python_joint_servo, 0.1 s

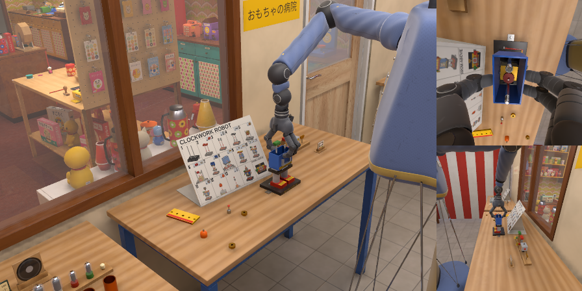R joints 96 45 -121 124 -66 -12 4, 581 -235 163, 1 -1 -100, -95 31 -1, 51, tips 0 -38 165, 15 35 162, -15 35 162. Torso joints 890. Base. Camera 20 1373 1000, 43 -80 -42, -89 -46 -5
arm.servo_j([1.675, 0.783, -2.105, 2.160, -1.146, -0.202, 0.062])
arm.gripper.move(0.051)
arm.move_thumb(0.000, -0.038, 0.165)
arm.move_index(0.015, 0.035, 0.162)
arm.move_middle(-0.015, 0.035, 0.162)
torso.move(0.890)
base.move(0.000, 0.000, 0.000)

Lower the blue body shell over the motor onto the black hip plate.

arm.servo_j([1.664, 0.781, -2.109, 2.155, -1.136, -0.213, 0.057])
arm.gripper.move(0.036)
arm.move_thumb(0.000, -0.028, 0.163)
arm.move_index(0.015, 0.029, 0.161)
arm.move_middle(-0.015, 0.029, 0.161)
